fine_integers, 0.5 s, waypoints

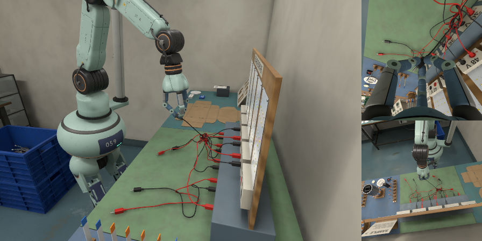R 455 29 274, 11 2 -99, 92 37 11, 10, tips 0 -11 145, 11 7 147, -11 8 145. Base. Camera 860 -543 556, -52 75 -40, 82 57 -1
45478,2948,27376,17092,25340,1183,960,0,-1144,14504,1123,697,14682,-1133,779,14524,0,0,0

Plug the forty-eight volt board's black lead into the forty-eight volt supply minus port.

45158,2001,28376,17198,25346,1211,2245,100,1100,13126,-2358,-1212,11286,1736,-1142,12145,-64,19,0
